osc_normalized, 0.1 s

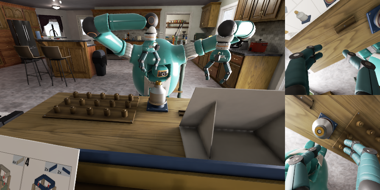R 338 -73 240, 1 0 -100, 49 -87 1, 59, tips 0 -39 146, 12 38 147, -12 37 147. L 421 266 205, 1 0 -100, -65 -76 0, 52, tips 0 35 146, 12 -34 147, -12 -34 147. Base. Camera 1097 -114 423, -91 0 -42, 0 100 0

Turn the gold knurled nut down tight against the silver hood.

[-0.004, -0.088, 0.022, 0.000, 0.000, 0.000, 0.05, 0.000, 0.000, 0.000, 0.000, 0.000, 0.000, 0.000, 0.000, 0.000, 0.000, 0.000, 0.000, 0.000, 0.000, 0.000, 0.16, 0.000, 0.000, 0.000, 0.000, 0.000, 0.000, 0.000, 0.000, 0.000, 0.000, 0.000, 0.000]
